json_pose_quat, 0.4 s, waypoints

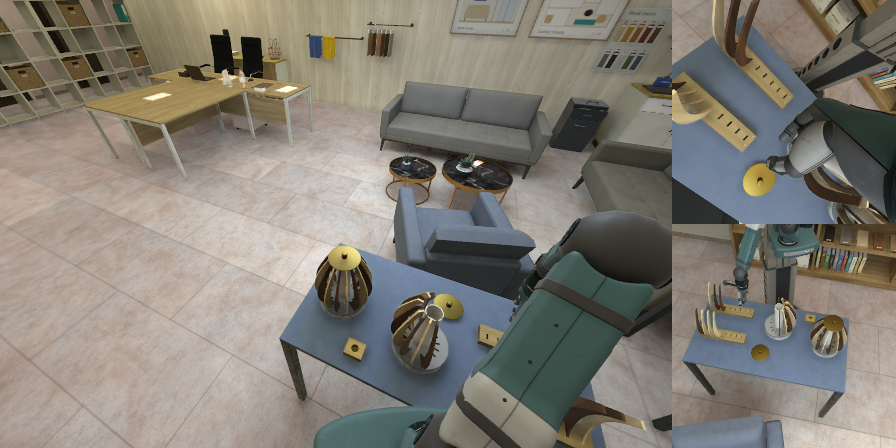R 404 -401 1102, 54 -26 -80, -72 36 -60, 17, tips 15 25 124, 15 69 126, 6 43 74. Base. Camera 24 168 1820, 75 -4 -66, -6 -100 0
{"arm": {"position": [0.404, -0.401, 1.102], "rotation": [0.167, -0.500, 0.807, -0.267], "gripper": 0.017, "thumb": [0.015, 0.025, 0.124], "index": [0.015, 0.069, 0.126], "middle": [0.006, 0.043, 0.074]}, "base": [0.000, 0.000, 0.000]}

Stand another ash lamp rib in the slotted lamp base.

{"arm": {"position": [0.371, -0.552, 1.067], "rotation": [0.161, -0.482, 0.817, -0.272], "thumb": [0.015, 0.024, 0.124]}}
